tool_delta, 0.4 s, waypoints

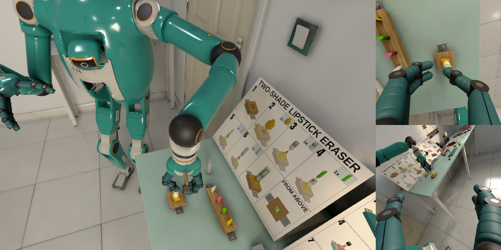R -467 400 495, 81 32 -48, -58 41 -70, 126, tips 0 -75 146, 12 74 147, -12 74 147. L 4 539 310, -1 100 -1, -100 -1 -6, 19, tips 0 18 144, 12 -18 146, -12 -18 146. Base. Camera 615, 2 68 73, 100 -4 0

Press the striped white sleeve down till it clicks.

R500500501 L499500515501500500503t500503502i500500500m500500500 B500500500
